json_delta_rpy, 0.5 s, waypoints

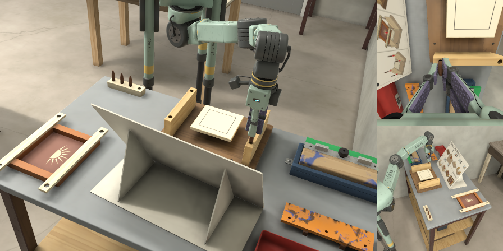R 844 138 147, 0 1 -100, -87 49 0, 9. Base. Camera 1633 -149 792, -78 11 -62, 9 99 6

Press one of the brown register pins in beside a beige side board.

{"arm": {"position": {"x": -0.3, "y": 0.4, "z": -12.1}, "rotation": {"roll": 0.0, "pitch": -0.3, "yaw": 0.3}, "grip": 0.00}, "base": {"forward": -0.2, "left": 0.0, "turn_left": 0.0}}
